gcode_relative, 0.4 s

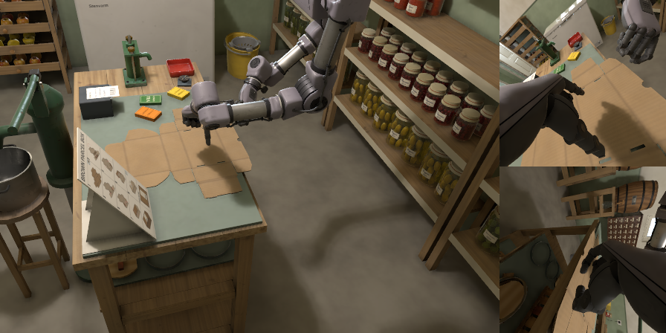R 212 -101 839, 71 0 -71, -1 100 0, 13, tips 16 26 108, 22 63 110, 5 44 74, -11 40 66, -27 38 59. L 361 24 900, -2 4 -100, -11 99 4, 69, tips 18 11 123, 26 -103 125, 5 -43 75, -11 -40 67, -27 -38 61. Base. Camera 589 1114 1726, -26 -71 -66, -95 30 6

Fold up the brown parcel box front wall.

T1 G91 G1 X0.0 Y0.0 Z0.0 A0.0 B0.0 C0.0 S3.7
T1 M100 (thumb) 0.1 4.4 0.1
T1 M100 (index) -0.6 -6.4 0.1
T2 G91 G1 X1.8 Y0.9 Z-9.0 A-0.4 B-0.2 C0.5 S70.7
T2 M100 (little) -0.3 -0.1 -1.6
